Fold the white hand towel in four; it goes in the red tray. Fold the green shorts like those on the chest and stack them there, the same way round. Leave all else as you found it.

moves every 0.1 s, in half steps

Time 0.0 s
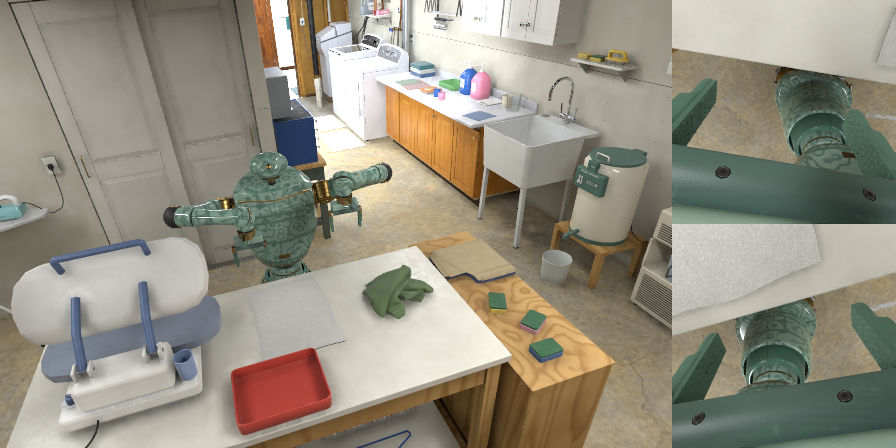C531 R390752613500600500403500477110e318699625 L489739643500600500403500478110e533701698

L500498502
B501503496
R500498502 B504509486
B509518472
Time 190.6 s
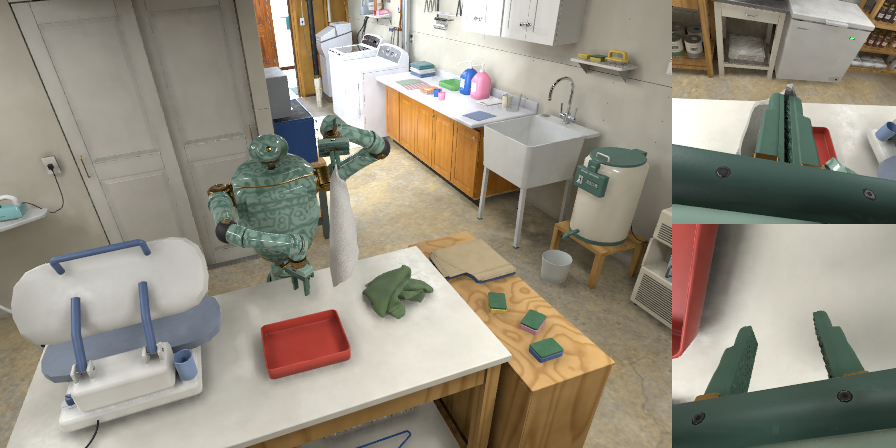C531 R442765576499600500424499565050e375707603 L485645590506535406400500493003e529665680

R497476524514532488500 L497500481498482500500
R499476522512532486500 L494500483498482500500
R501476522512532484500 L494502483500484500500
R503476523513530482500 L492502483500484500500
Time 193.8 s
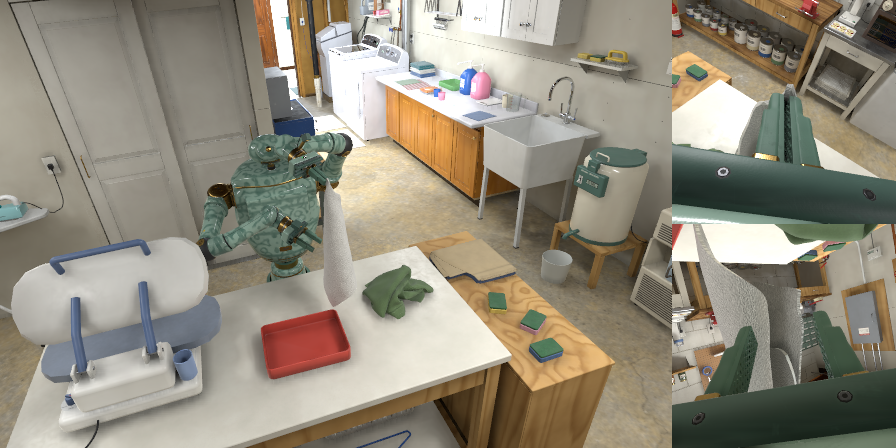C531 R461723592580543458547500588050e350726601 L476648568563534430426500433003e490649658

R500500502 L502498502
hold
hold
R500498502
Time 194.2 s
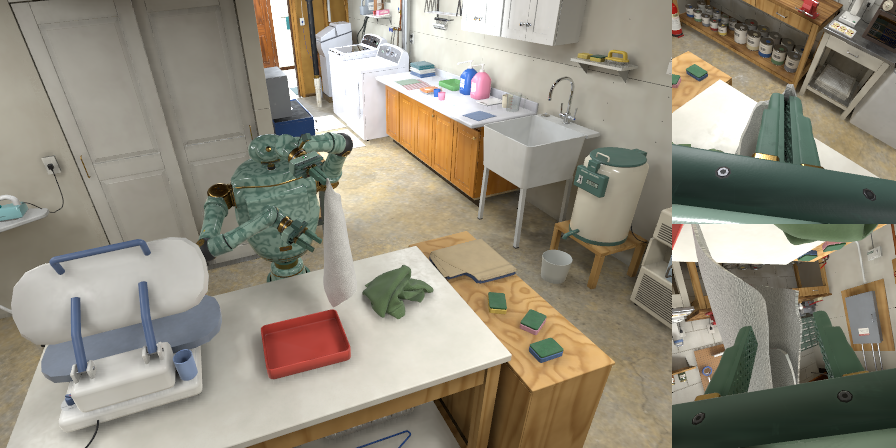C531 R461723592580543458547500588050e350726601 L477648568563534430426500433003e490649658

hold
hold
hold
hold
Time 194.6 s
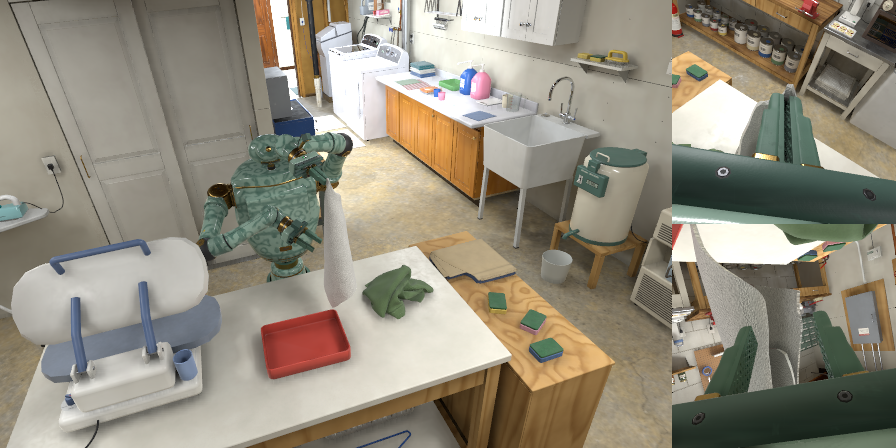C531 R461723592580543458547500588050e350726601 L477648568563534430426500433003e490649658

hold
hold
hold
hold
hold
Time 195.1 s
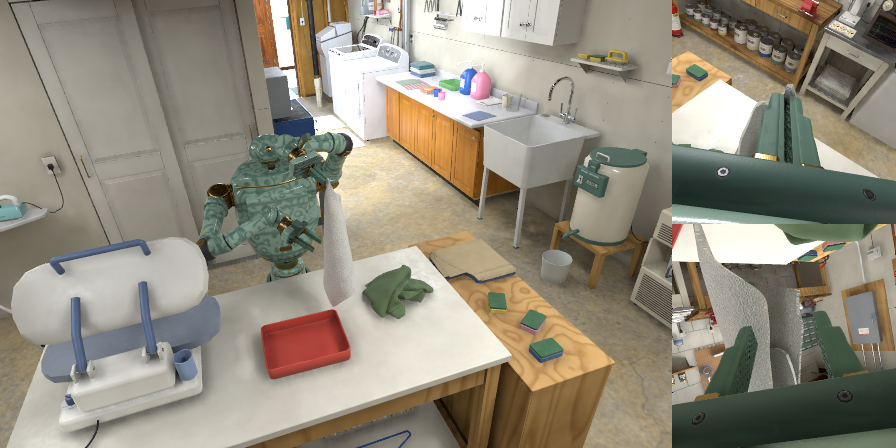C531 R461723592580543458547500588050e350726601 L477648568563534430426500433003e490649658

hold
hold
hold
hold
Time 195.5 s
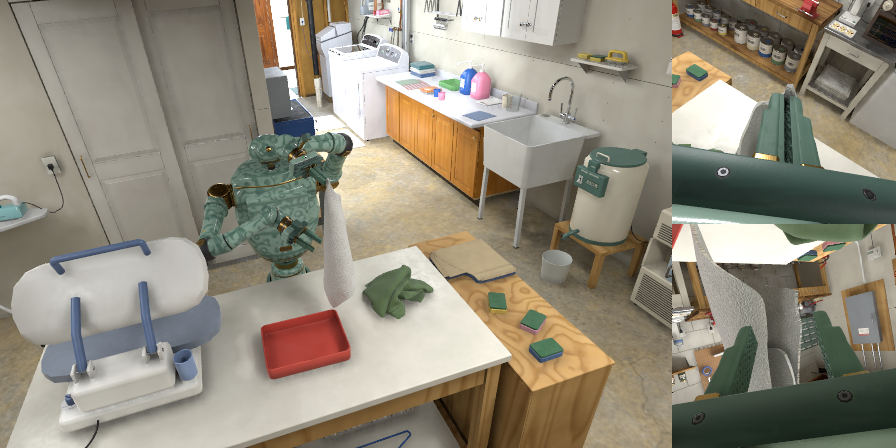C531 R461723592580543458547500588050e350726601 L477648568563534430426500433003e490649658

hold
hold
hold
hold
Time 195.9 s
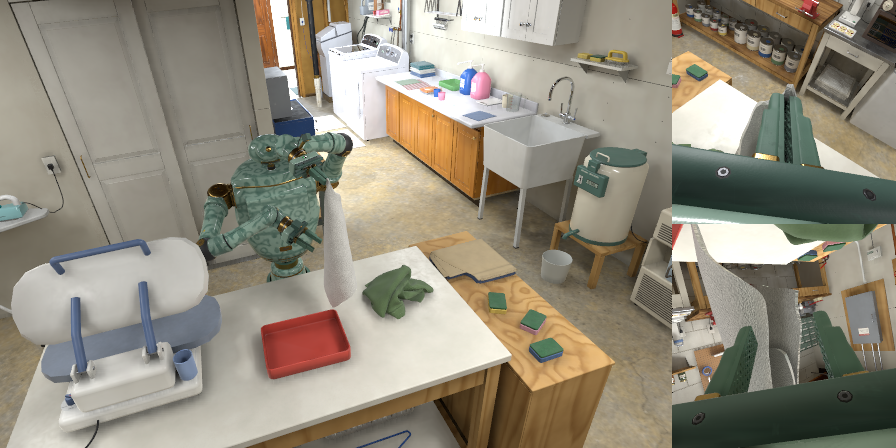C531 R461723592580543458547500588050e350726601 L477648568563534430426500433003e490649658

hold
hold
hold
R512500502498500500492e508490499
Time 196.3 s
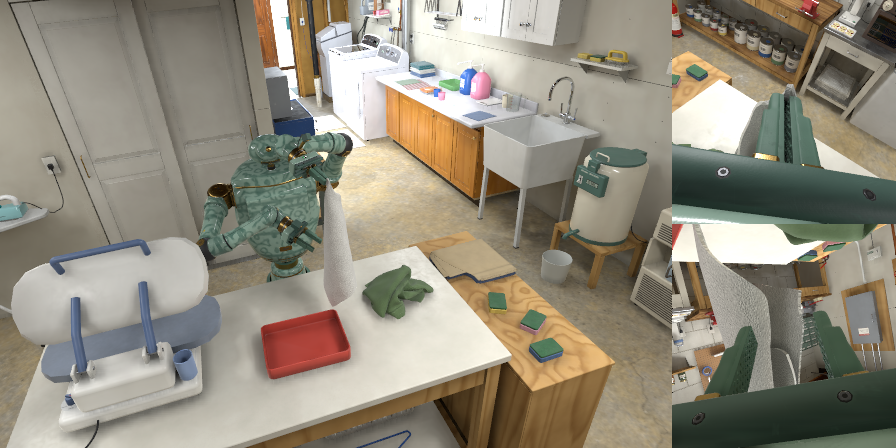C531 R461723592580543458547500588050e350726601 L477648568563534430426500433003e490649658

R526502500e519484497
R541506498500500500500e533482497
R551510493e541486498
R554510490e544490502 L500498502
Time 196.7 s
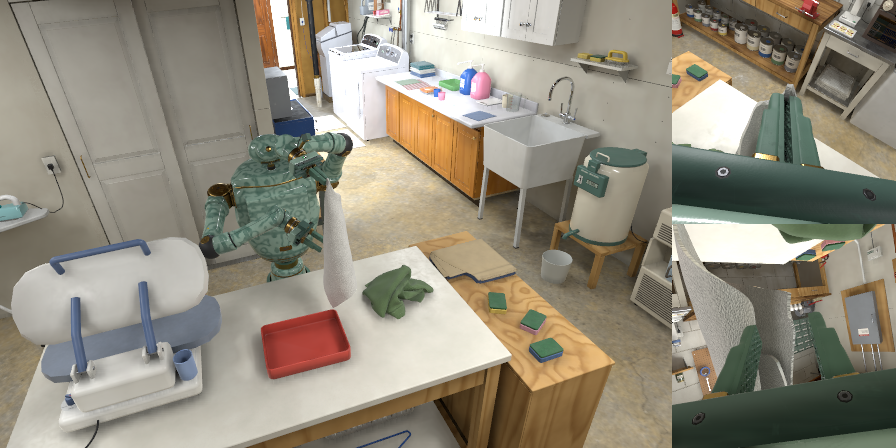C531 R467724591580543457547500588042e357722601 L477648568563534430426500433003e490649658

R552514487e546498505
R551516483
R547520480
R537516481
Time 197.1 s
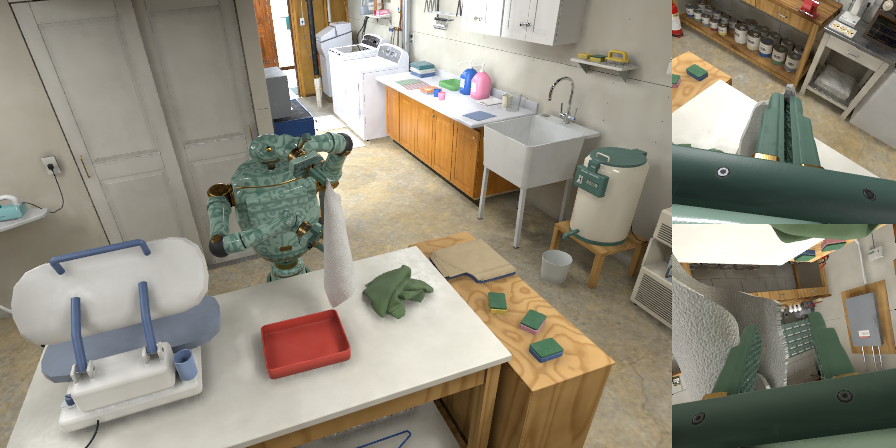C531 R479728587580543458547500588042e366723602 L476648569563534430426500433003e490649658

R524512487
R511506493
hold
hold
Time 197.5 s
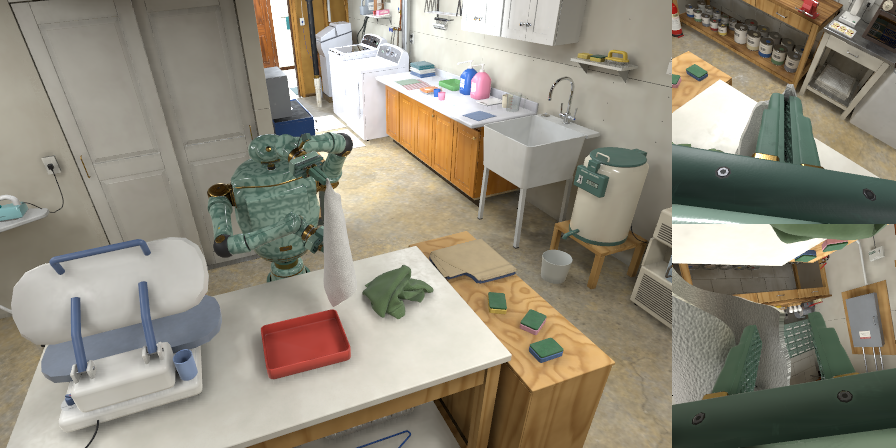C531 R483730585580543457547500588042e369724603 L476648569563534430426500433003e490649658

L500498502
R500500502
hold
hold
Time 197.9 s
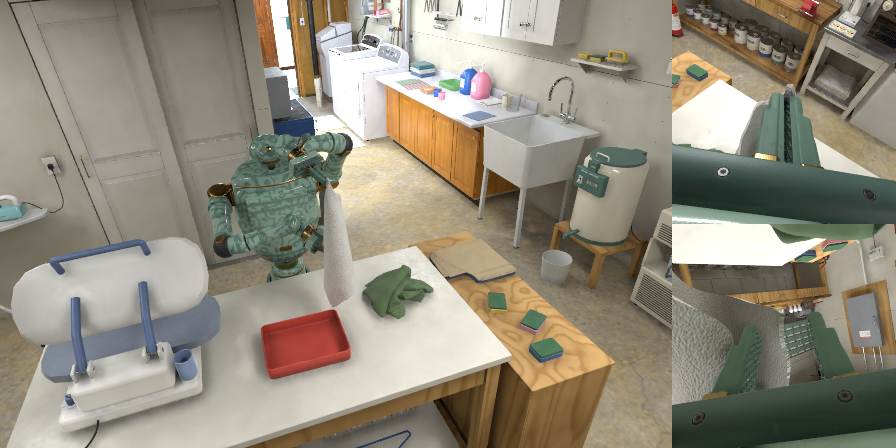C531 R483730585580543457547500588042e369724603 L477648569563534430426500433003e490649658

R507502497
R515506494
R524512489
R528516486
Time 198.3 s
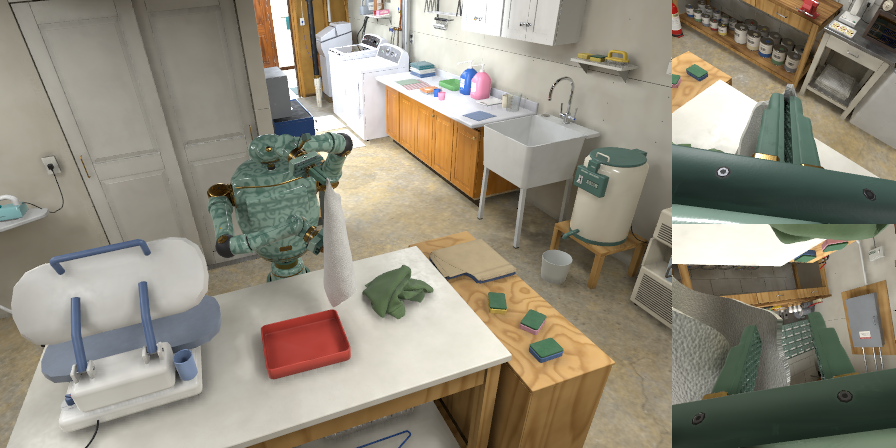C531 R485731584580543458547500588042e372725604 L476648569563534430426500433003e490649658

R526514488
R520510491
hold
R502502500
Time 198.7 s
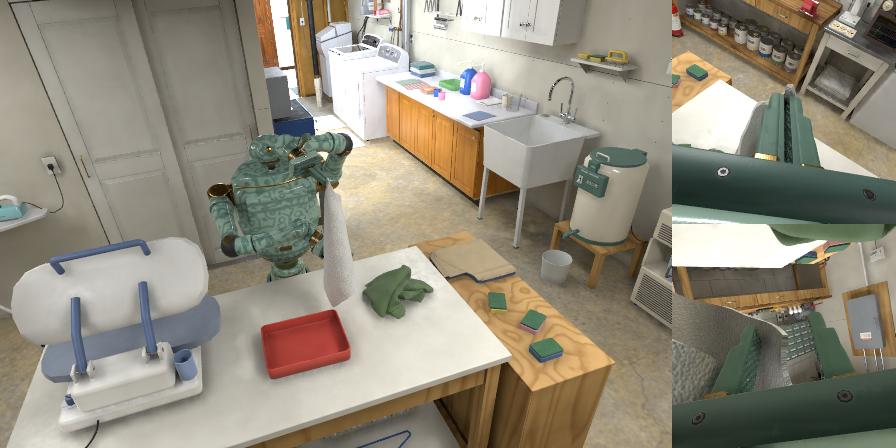C531 R490734581580543458547500588042e375726605 L477648569563534430426500433003e490649658

hold
hold
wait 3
R498498500500500500460
R498498500500500500460
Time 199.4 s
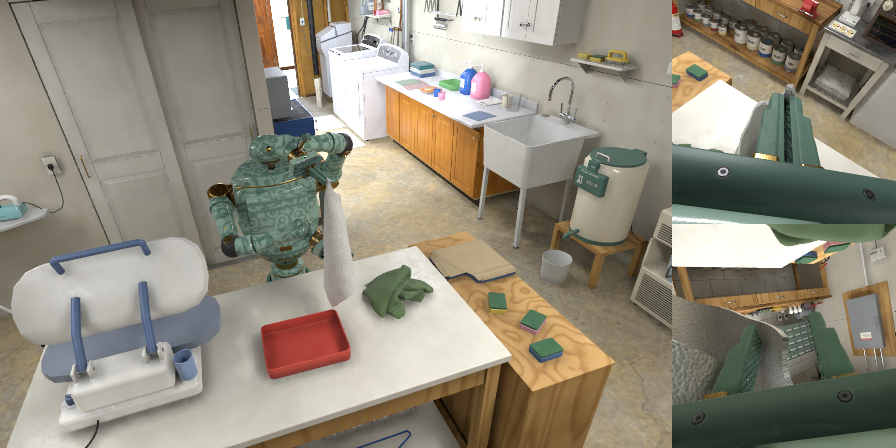C531 R490734581580543457547500588040e375726605 L477648569563534430426500433003e490649658

R500498502500500500460
hold
hold
hold
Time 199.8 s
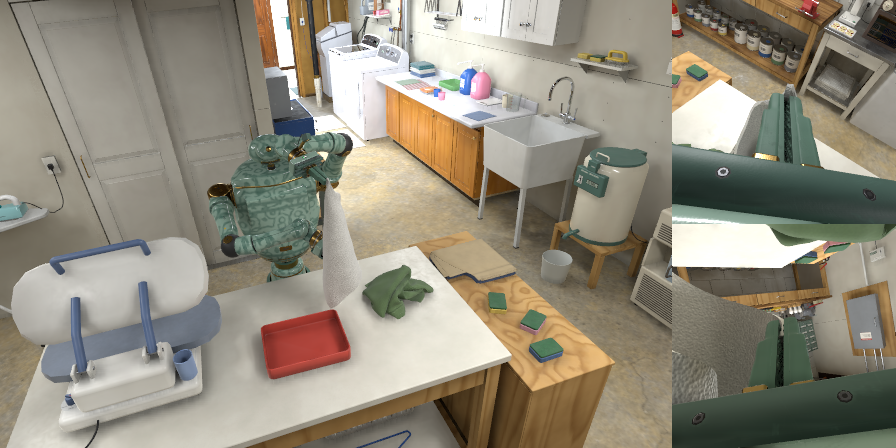C531 R490734581580543458547500588003e375726605 L477648569563534430426500433003e490649658

hold
hold
hold
hold
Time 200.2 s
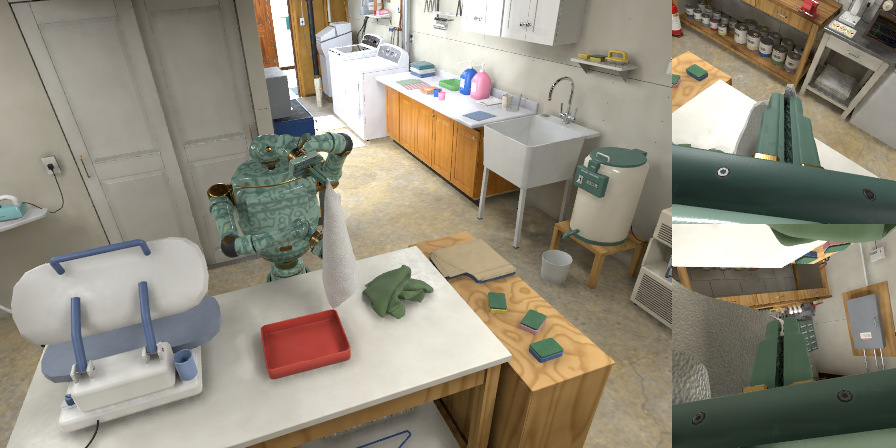C531 R490734581580543458547500588003e375726605 L477648569563534430426500433003e490649658

hold
hold
hold
hold
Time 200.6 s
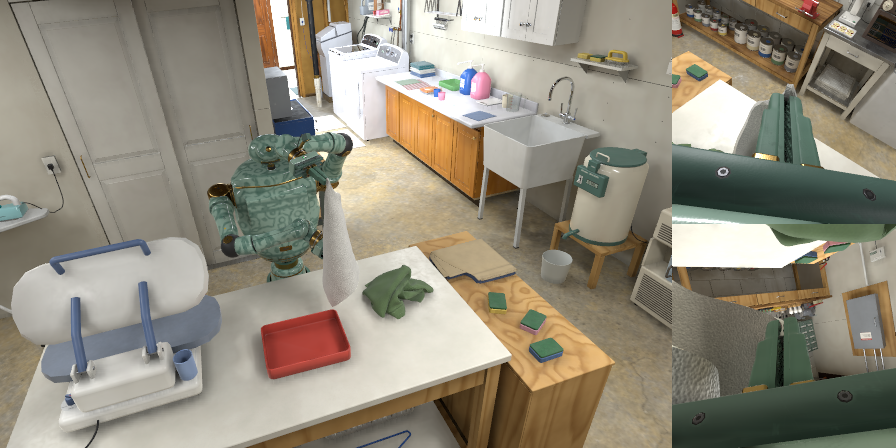C531 R490734581580543458547500588003e375726605 L477648569563534430426500433003e490649658

hold
hold
hold
hold
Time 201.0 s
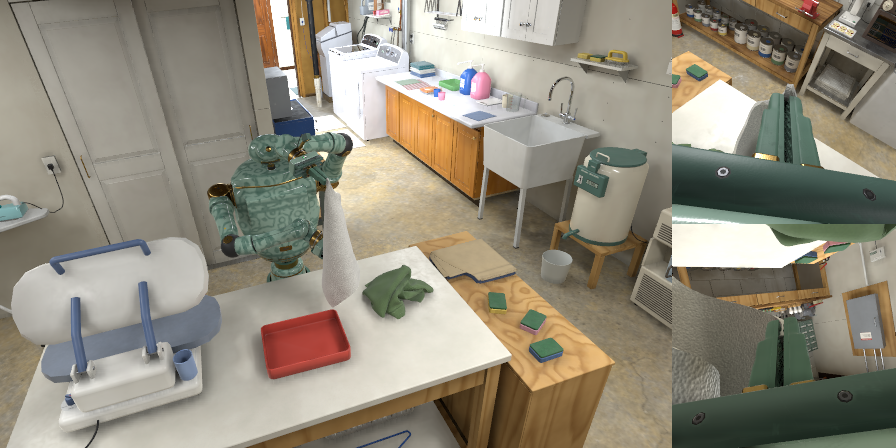C531 R490734581580543458547500588003e375726605 L477648569563534430426500433003e490649658

hold
hold
hold
hold
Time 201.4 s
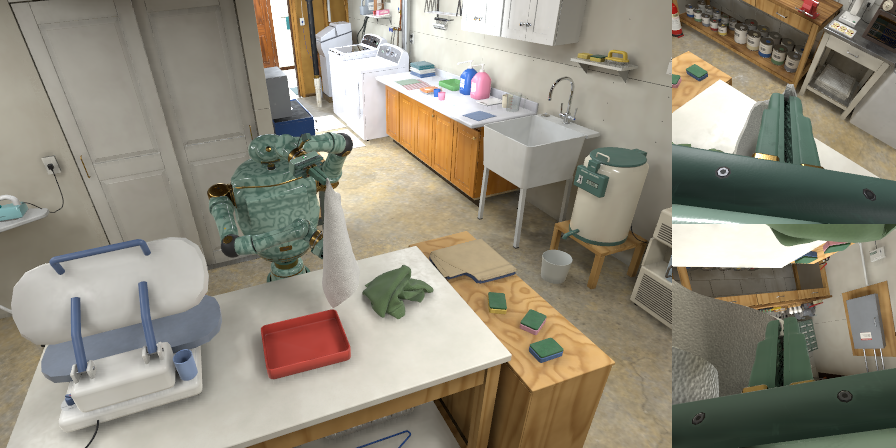C531 R490734581580543458547500588003e375726605 L477648569563534430426500433003e490649658

hold
hold
hold
hold
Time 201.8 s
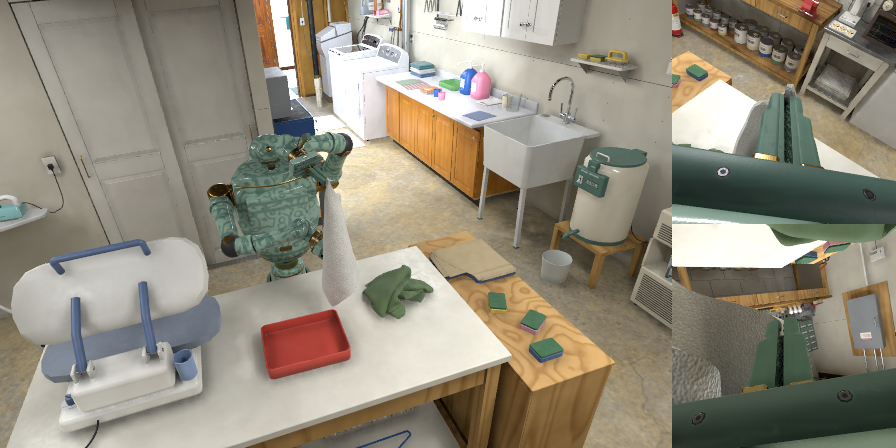C531 R490734581580543458547500588003e375726605 L477648569563534430426500433003e490649658

hold
hold
hold
hold
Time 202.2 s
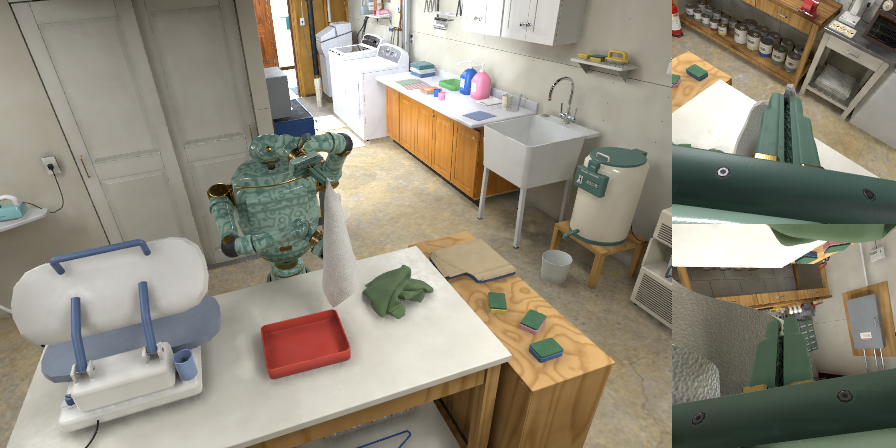C531 R490734581580543458547500588003e375726605 L477648569563534430426500433003e490649658

hold
hold
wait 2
R493496505500498500500 L502498500497498506500
R484492510502498502500 L506500499494496511500
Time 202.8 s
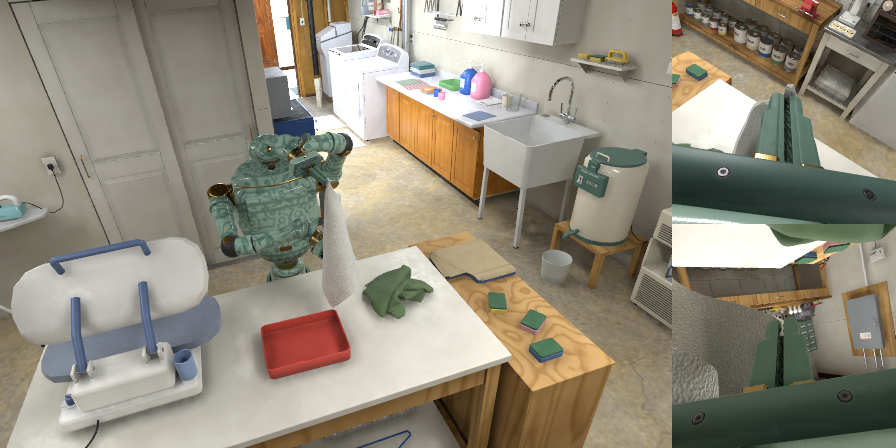C531 R490734581580543458547500588003e375726605 L477648569563534430426499433003e490649658

R474486514504496503500 L508500497491496519500
R469484520503494505500 L511500495488496525500
R465482519503492505500 L513500496486494528500
R465480519503492505500 L513502496486494530500
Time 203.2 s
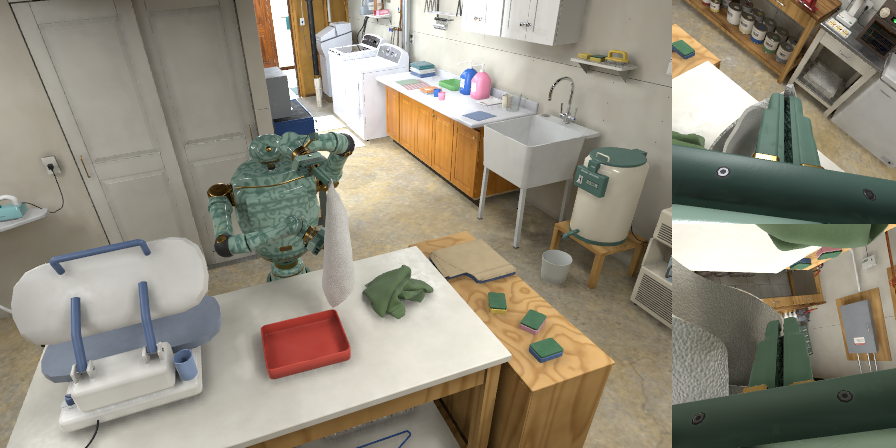C531 R484731585580546462543499590003e369723603 L479649567559539430430481431003e492650658

R463480519503492505500 L513502496488494531500
R463482517503492507500 L514502498488494529500
R464480515503492507500 L512502498490494529500
R464480515503492507500 L512502498490496531500
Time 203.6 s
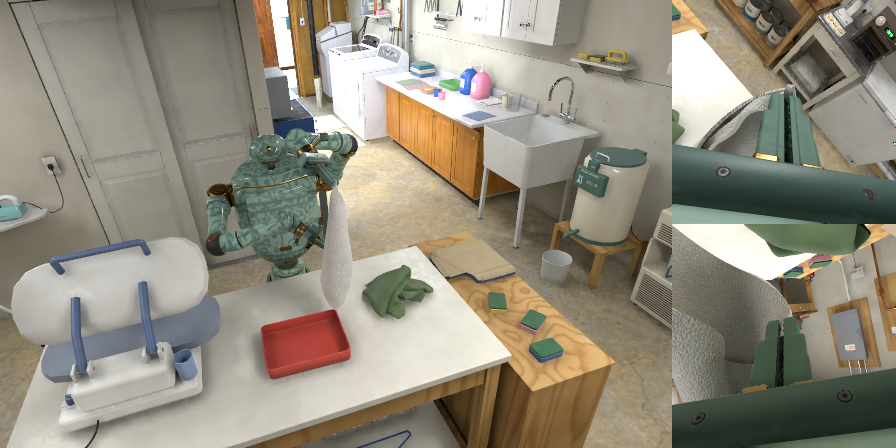C531 R476727588580550467538499592003e362720601 L482650566553546429440461430003e495651659

R462478513503492507500 L512502498490496531500
R462478511501492506500 L514502500492494529500
R461476507501490506500 L514502500492494529500
R461476505501490508500 L512502502492496531500
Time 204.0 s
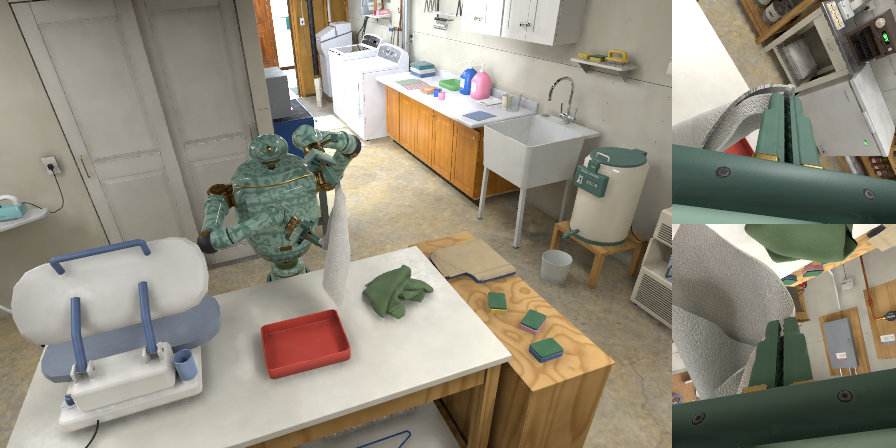C531 R469723590580553471534500594003e355715600 L485650566546552428451446431003e499652659

R460476500503490508500 L512502504492496531500e519500511
R460474498501490508500 L514502504494496531500
R458472494499488508500 L513504506494496531500
R459470492499488508500 L513506506495496532500
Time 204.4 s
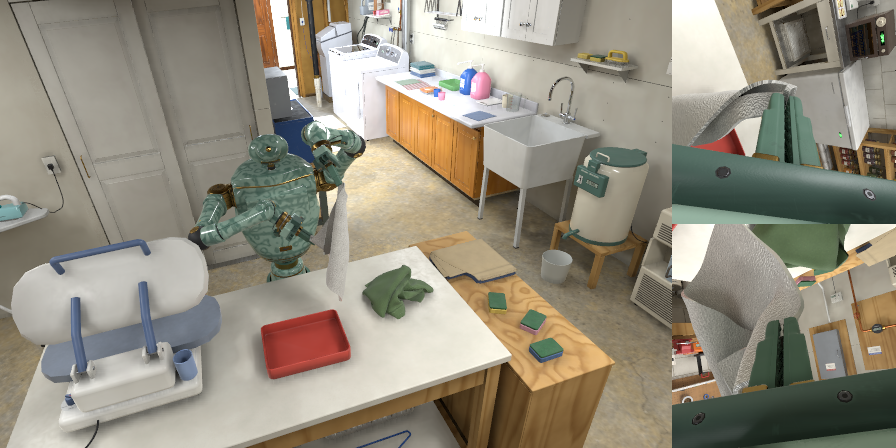C531 R460718590579558477527501596003e347710599 L488651566536557426467433433003e503653662

R459472490499488510500 L513508506495498532500
R459470490495488509500 L511510506497500532500
R461472490495488509500 L511512508498500530500
R461470488492488511500 L511514508497500532500
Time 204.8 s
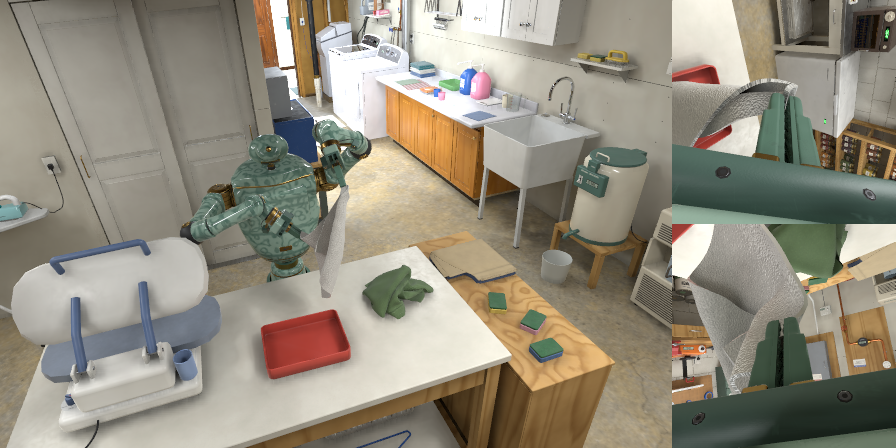C531 R451712588576562482519505598003e341705600 L490653567523562425484426434003e509656663

R461470488492488511500 L511514506499500532500
R463470489492488511500 L511516506501500533500
R462472486490490511500 L511518508501500533500
R461472488490490513500 L509516507501500533500
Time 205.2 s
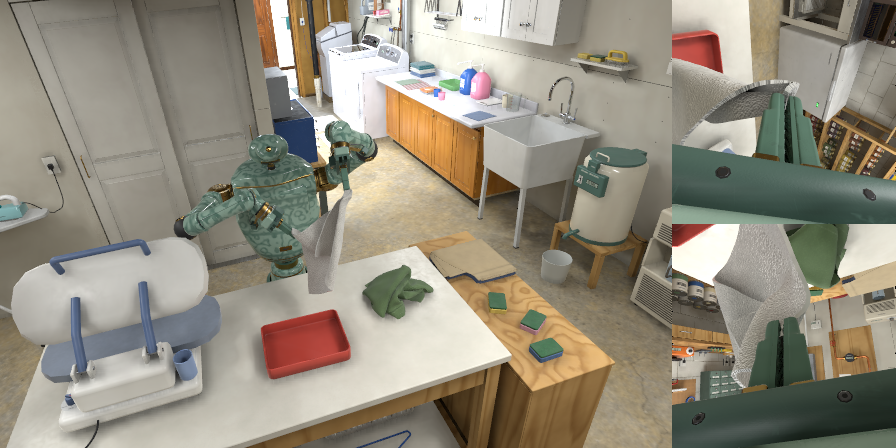C531 R443706585573567485510511599003e337698601 L493657568508566425502425434003e516660665

R461472488490490513500 L509518507501500533500
R462472486490488513500 L509520507504500531500
R462476484490490513500 L509520509506500531500
R462476484490492513500 L509520509508500531500
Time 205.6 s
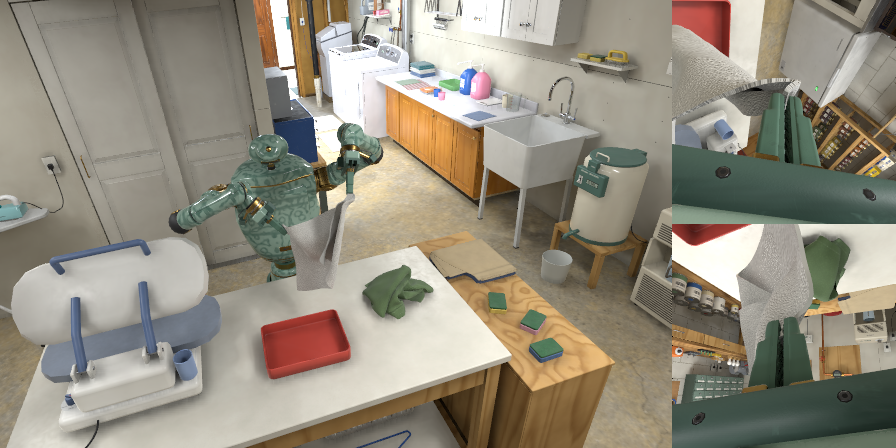C531 R434699582567573485500520598003e333692603 L495662570491567427521429432003e521665667

R464478485490492513500 L507522509510498530500
R464480487490492513500 L505522509512496530500
R464482483490494513500 L505524509512496528500
R466484483490496513500 L505524509514496528500
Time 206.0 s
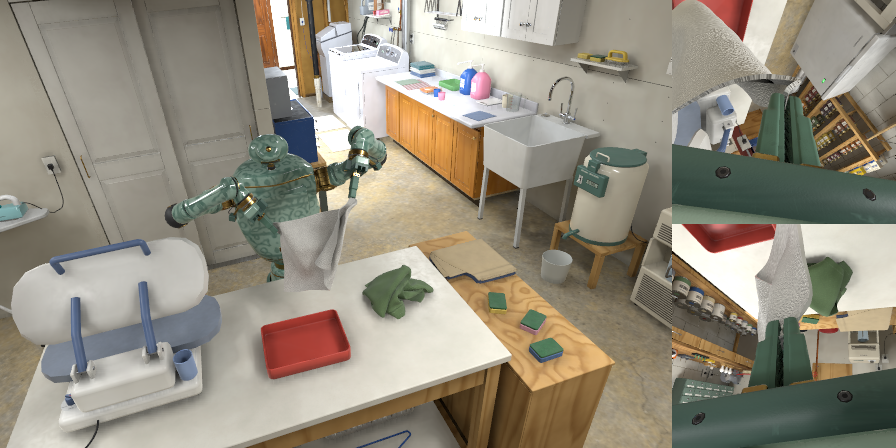C531 R427696579562577484493526596003e330687605 L496666571479569431535440429003e525668668

R468484481490498513500 L505524511514494528500
R471486480488498512500 L504524513514494528500
R473488478488498512500 L502526514514494528500
R473486478488498514500 L502526514514494528500
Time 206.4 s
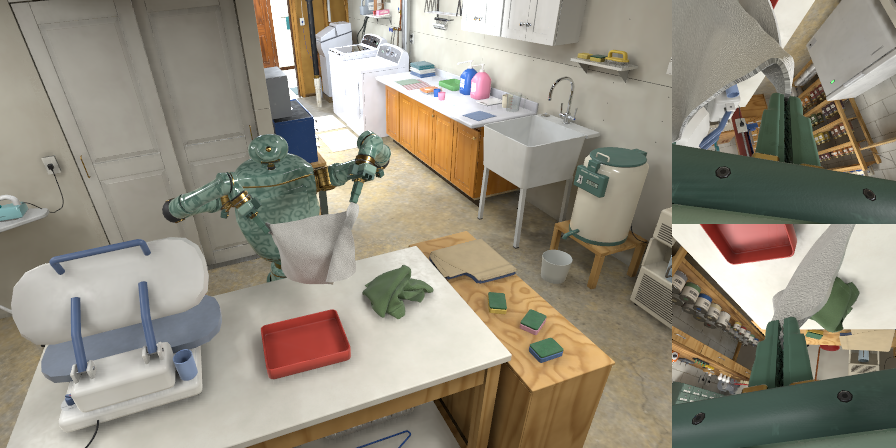C531 R420693574554581478488533594003e329682607 L497673574465570438551458425003e528672669

R475488476488498514500 L500526514512494528500
R475488476488498514500 L500526514514494528500
R475488474488500512500 L500526516514494528500
R477490475486500512500 L500528516514492528500
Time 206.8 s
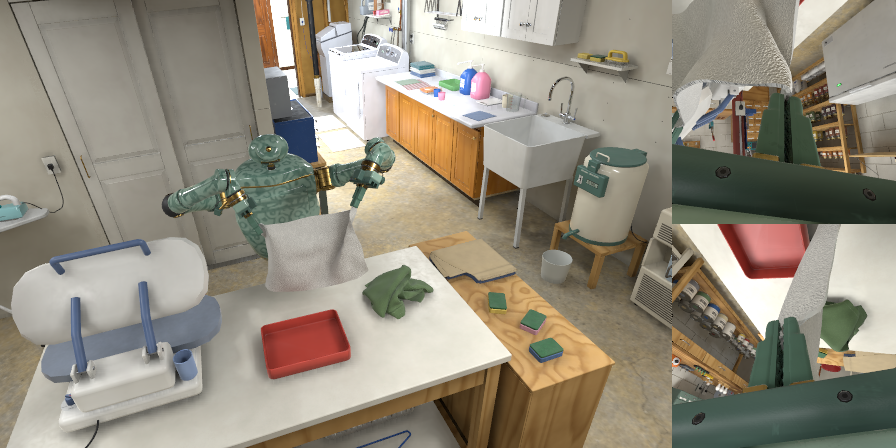C531 R415690569547584473484538591003e329677608 L498678576455568442560475424003e531677671

R480492473486500514500 L498528516512492528500
R480492473486502514500 L496526516512492528500
R482492473486502512500 L498528516514494528500
R481494475486502512500 L496526516514494526500
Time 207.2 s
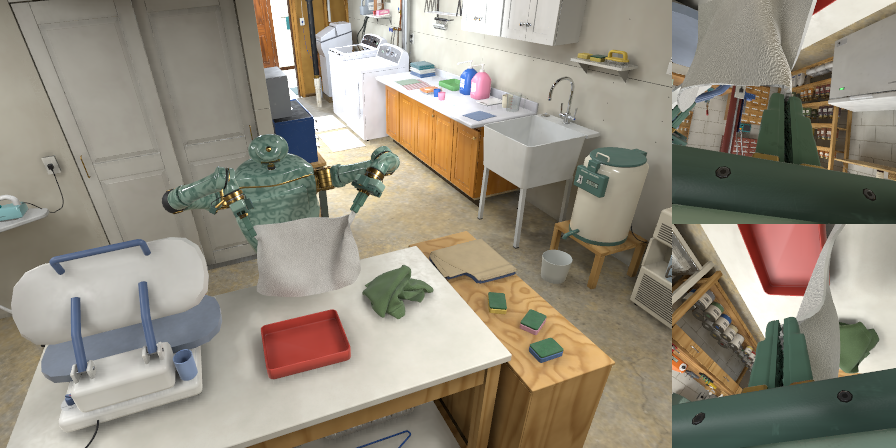C531 R410689563538585463481546587003e330674610 L497685579444562446568498427003e535682674

R485496478488502510500 L496522514511494522500
R490496484491502507500 L497516510508496517500
R495498493495502505500 L499508506
L500502502
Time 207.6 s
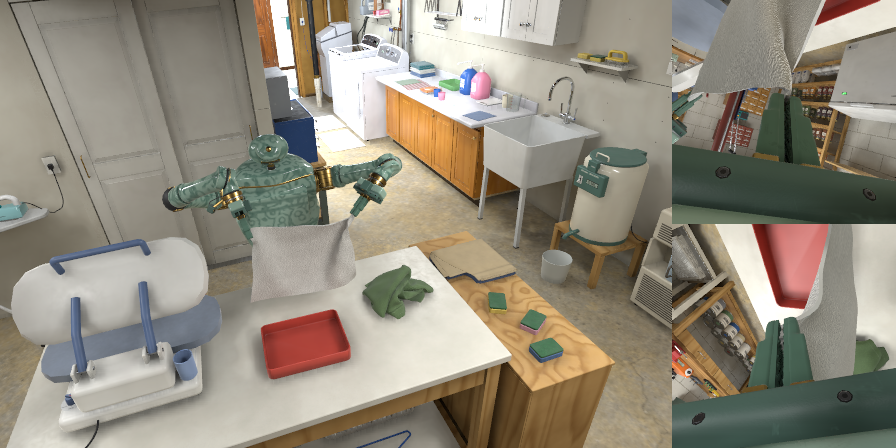C531 R408688559532585458479550584003e331672610 L497688581438558447570510429003e538685677

hold
hold
R500498502
hold
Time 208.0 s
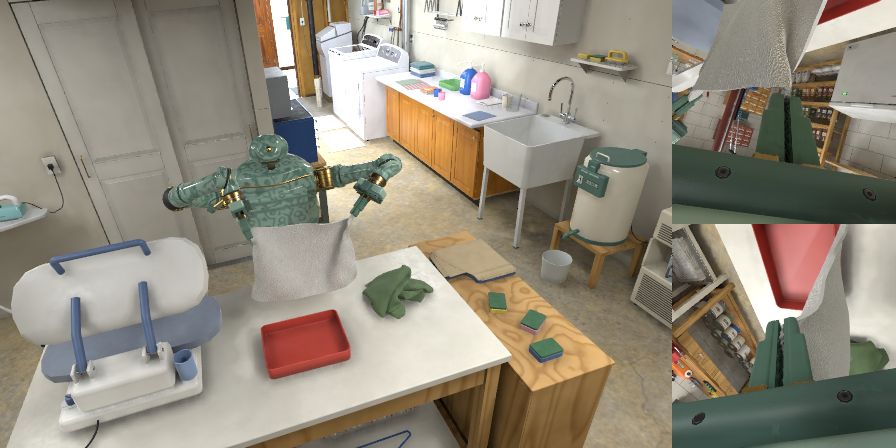C531 R408688559531585458479550584003e331672610 L497688581438558447570510429003e537685677

L500498502502498500500
hold
hold
hold
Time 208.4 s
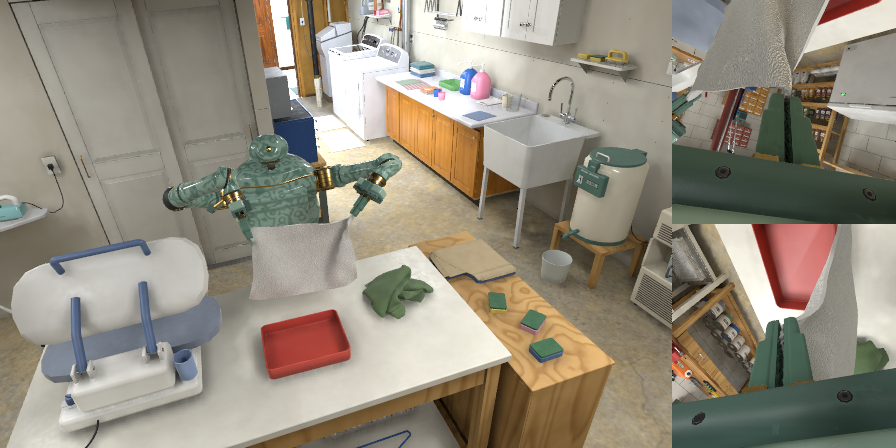C531 R408688559532585458479550584003e331672610 L497688581438558447570511430003e537684677

hold
hold
hold
hold
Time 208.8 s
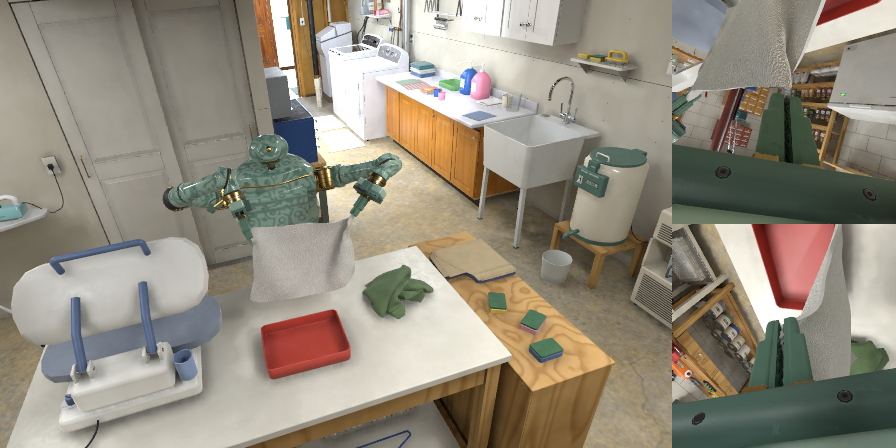C531 R408688559532585458479550584003e331672610 L497688581438559447570511430003e537684677

hold
hold
hold
hold
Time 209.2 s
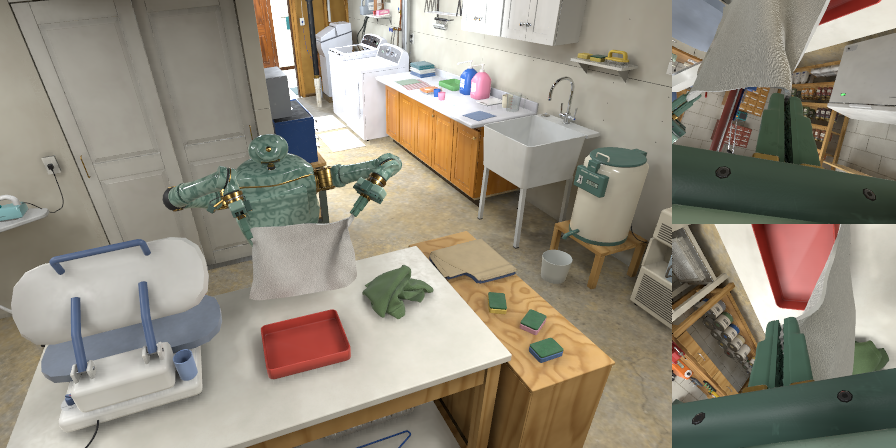C531 R408688559532585458479550584003e331672610 L497688581438559447570511430003e537684677

hold
hold
hold
hold
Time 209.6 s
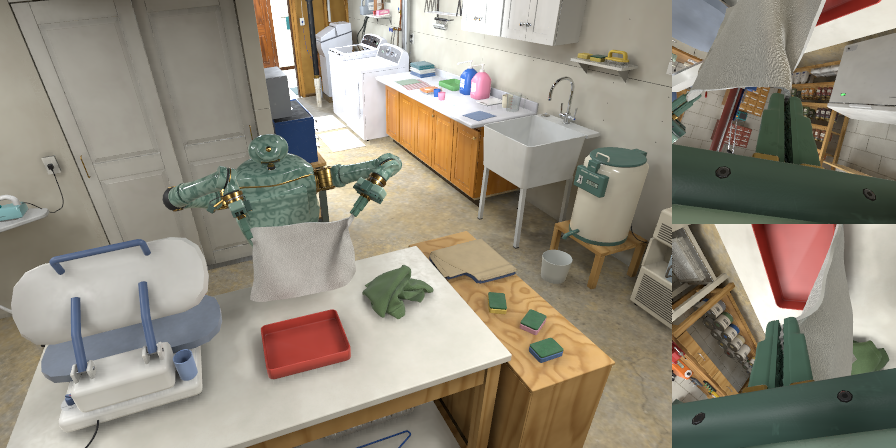C531 R408688559532585458479550584003e331672610 L497688581438559447570511430003e537684677

hold
hold
hold
hold
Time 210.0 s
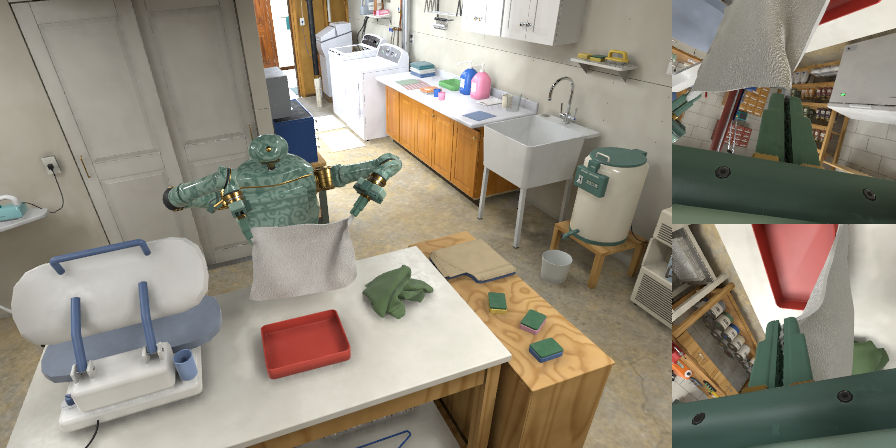C531 R408688559532585458479550584003e331672610 L497688581438559447570511430003e537684677

hold
hold
hold
hold
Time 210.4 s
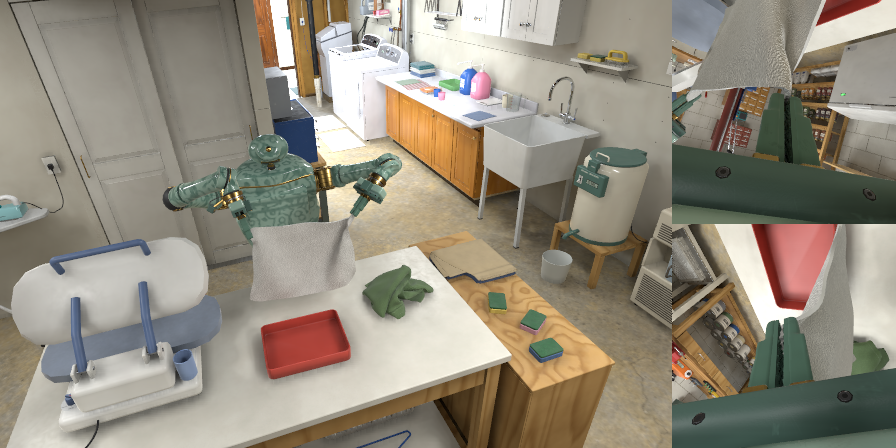C531 R408688559532585458479550584003e331672610 L497688581438559447570511430003e537684677

hold
hold
hold
hold
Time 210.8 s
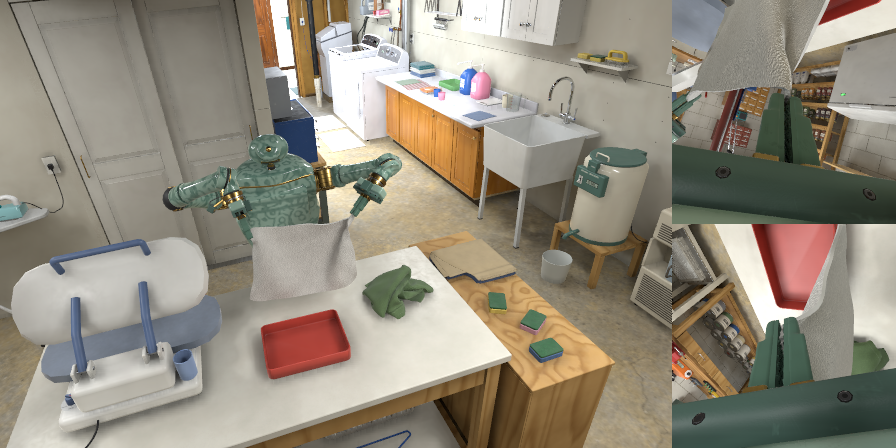C531 R408688559532585458479550584003e331672610 L497688581438559447570511430003e537684677

hold
hold
hold
R497506492496500497500 L503504494498502500500
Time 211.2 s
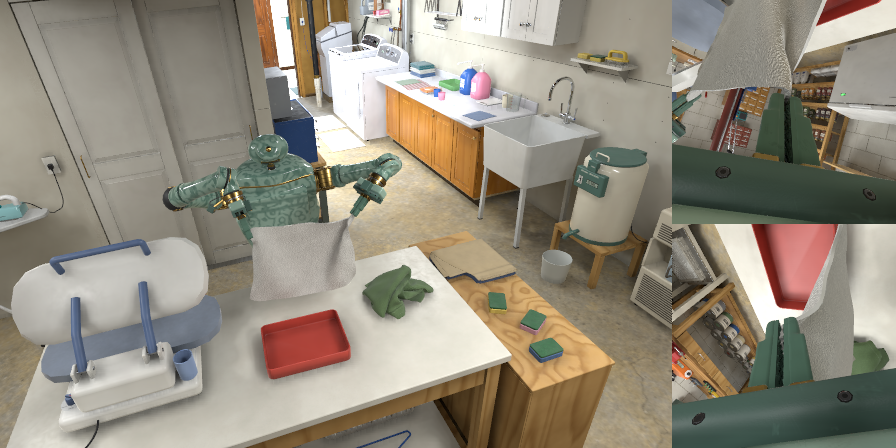C531 R408688559532585458479550584003e331672610 L497688581438559447570511430003e537684677

R497514479492498497500 L506512485496502499500
R496526469490498497500 L508522475496502499500
R495534463488500496500 L510532473494502497500
R495542467488500496500 L510538475494502497500
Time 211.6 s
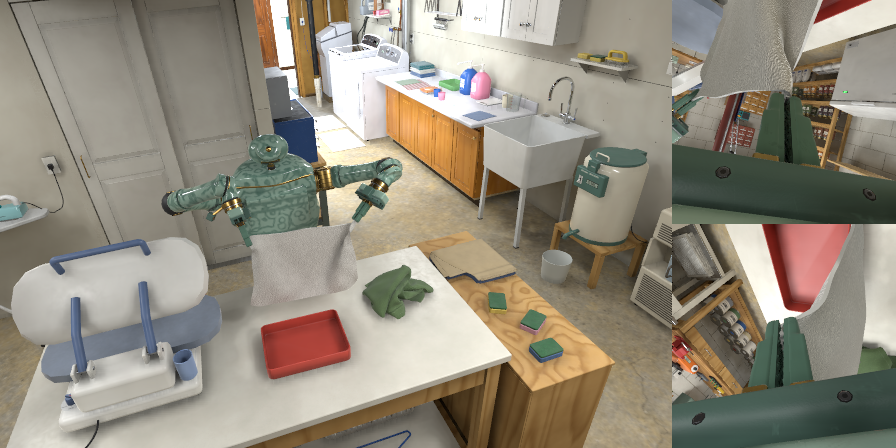C531 R407694553534582453480555581003e329677609 L498693577438558447569507428003e537686674

R493546475490500497500 L509544481496502497500
R494552487 L505548491
R496554497496500499500 L504552501
R497554508 L503552508
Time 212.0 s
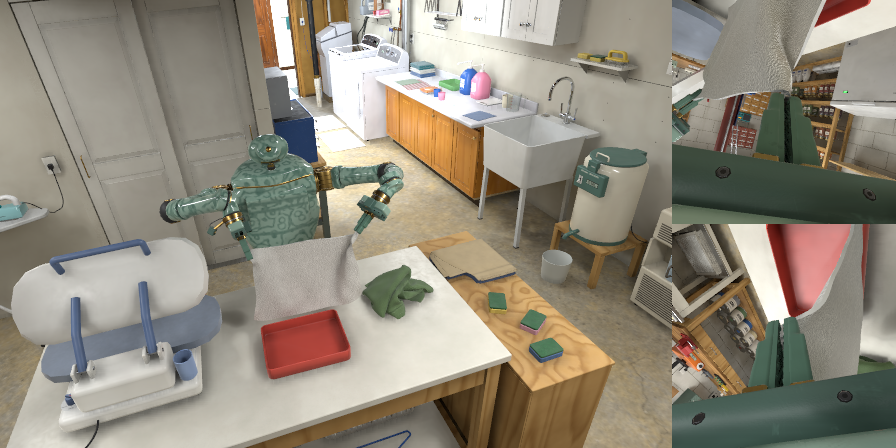C531 R407705549535579449480559578003e326684607 L499703574438557446568505427003e538691673

R494552515 L500550516
R490542529 L495542532502500500500
R486530542 L492532545506500501500
R484526552 L490526555508500501500
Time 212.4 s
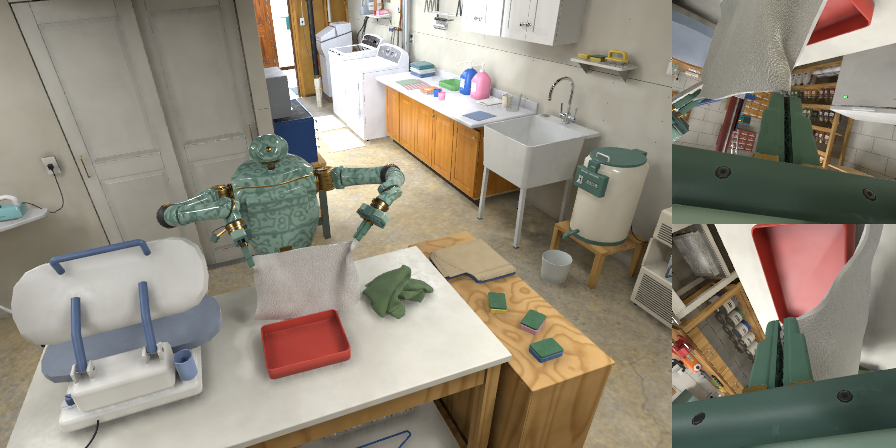C531 R406714554535579449480559578003e321689608 L498713579438558447568507427003e541695679

R484526554 L490524555508500501500
R485528550 L488530553508500501500
R485532546 L489534549510500501500e512504542
R485536546502500500500 L491536549510500501500
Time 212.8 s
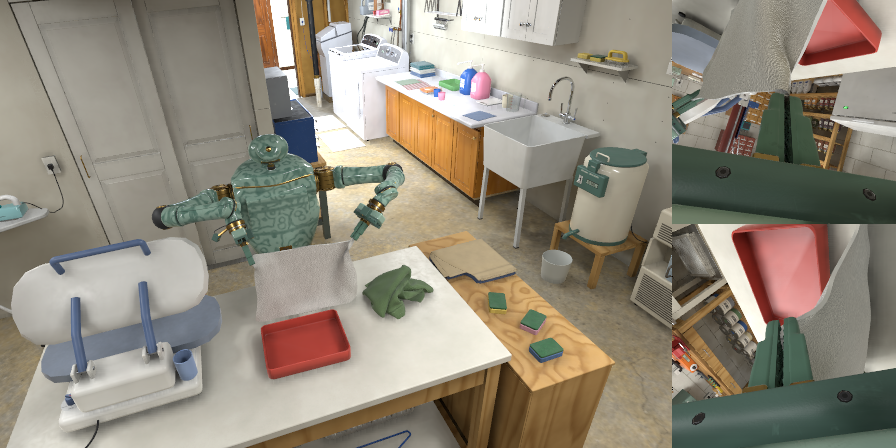C531 R403721565534579449480560578003e315691610 L495719590437560450569511428003e544697688

R485536546504500501500 L491534549510500503500
R488536545 L491538547510500503500
R488538543504500501500 L492540545510500501500
R486540542504500501500 L492542545510500501500
